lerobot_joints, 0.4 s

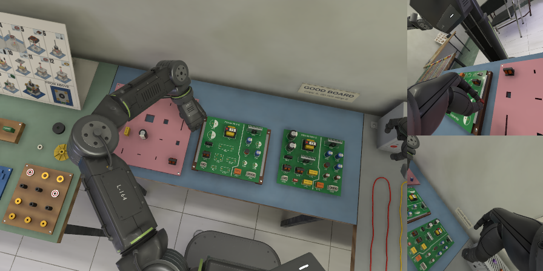R joints 153 59 -121 121 103 -69 44, 439 -200 357, 0 0 -100, 97 26 0, 29, tips 13 10 104, 12 68 105, 6 37 63, -8 34 56, -18 32 50. L joints 105 46 -128 79 141 -80 -117, 480 260 81, 1 0 -100, 68 73 1, 0, tips 12 -32 105, 14 -47 105, 6 -37 54, -8 -35 48, -18 -34 44. Torso joints 668. Base. Camera 152 145 1009, 31 7 -95, 22 -98 0
{"right_j1.pos": 153.1, "right_j2.pos": 59.0, "right_j3.pos": -121.3, "right_j4.pos": 121.1, "right_j5.pos": 102.8, "right_j6.pos": -69.1, "right_j7.pos": 44.0, "right_grip.pos": 37, "right_thumb_x.pos": 12.5, "right_thumb_y.pos": 10.2, "right_thumb_z.pos": 104.3, "right_index_x.pos": 12.1, "right_index_y.pos": 68.0, "right_index_z.pos": 105.1, "right_middle_x.pos": 5.5, "right_middle_y.pos": 36.6, "right_middle_z.pos": 62.6, "right_ring_x.pos": -8.1, "right_ring_y.pos": 33.6, "right_ring_z.pos": 55.6, "right_little_x.pos": -17.8, "right_little_y.pos": 32.5, "right_little_z.pos": 50.1, "left_j1.pos": 104.9, "left_j2.pos": 46.2, "left_j3.pos": -127.6, "left_j4.pos": 79.4, "left_j5.pos": 141.5, "left_j6.pos": -80.0, "left_j7.pos": -117.4, "left_grip.pos": 0, "left_thumb_x.pos": 12.3, "left_thumb_y.pos": -31.5, "left_thumb_z.pos": 104.6, "left_index_x.pos": 13.8, "left_index_y.pos": -47.2, "left_index_z.pos": 105.5, "left_middle_x.pos": 5.6, "left_middle_y.pos": -37.0, "left_middle_z.pos": 53.9, "left_ring_x.pos": -8.1, "left_ring_y.pos": -34.7, "left_ring_z.pos": 48.2, "left_little_x.pos": -17.9, "left_little_y.pos": -33.7, "left_little_z.pos": 43.6, "t1.pos": 668.2, "forward.pos": 0.0, "left.pos": 0.0, "turn_left.pos": 0.0}

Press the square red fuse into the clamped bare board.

{"right_j1.pos": 153.1, "right_j2.pos": 59.1, "right_j3.pos": -121.3, "right_j4.pos": 121.2, "right_j5.pos": 102.7, "right_j6.pos": -69.0, "right_j7.pos": 44.0, "right_grip.pos": 37, "right_thumb_x.pos": 12.5, "right_thumb_y.pos": 10.3, "right_thumb_z.pos": 104.3, "right_index_x.pos": 12.1, "right_index_y.pos": 68.4, "right_index_z.pos": 105.1, "right_middle_x.pos": 5.5, "right_middle_y.pos": 36.6, "right_middle_z.pos": 62.3, "right_ring_x.pos": -8.2, "right_ring_y.pos": 34.0, "right_ring_z.pos": 55.1, "right_little_x.pos": -17.6, "right_little_y.pos": 32.5, "right_little_z.pos": 50.3, "left_j1.pos": 109.9, "left_j2.pos": 35.3, "left_j3.pos": -130.7, "left_j4.pos": 99.9, "left_j5.pos": 135.6, "left_j6.pos": -80.8, "left_j7.pos": -129.6, "left_grip.pos": 0, "left_thumb_x.pos": 13.7, "left_thumb_y.pos": -41.9, "left_thumb_z.pos": 101.5, "left_index_x.pos": 15.4, "left_index_y.pos": -37.3, "left_index_z.pos": 102.4, "left_middle_x.pos": 5.6, "left_middle_y.pos": -37.5, "left_middle_z.pos": 52.9, "left_ring_x.pos": -8.1, "left_ring_y.pos": -35.6, "left_ring_z.pos": 47.3, "left_little_x.pos": -17.6, "left_little_y.pos": -33.8, "left_little_z.pos": 43.3, "t1.pos": 668.4, "forward.pos": 0.0, "left.pos": 0.1, "turn_left.pos": 0.0}
